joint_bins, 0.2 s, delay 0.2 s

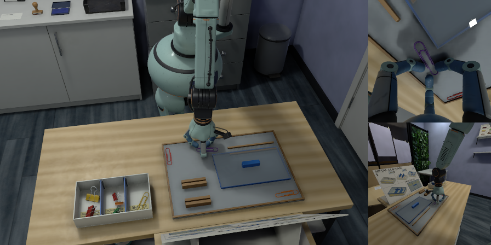R joints 29 37 113 6 26 55, 385 -223 7, -1 0 -100, 2 -100 0, 22, tips 0 -18 131, 18 9 132, -17 9 131. Torso joints 309. Base. Camera 1047 -711 982, -59 37 -72, 54 84 -1

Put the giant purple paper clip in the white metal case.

129 110 135 122 128 109 12 128 128 128 128 128 128 128 128 128 128 128 128 128
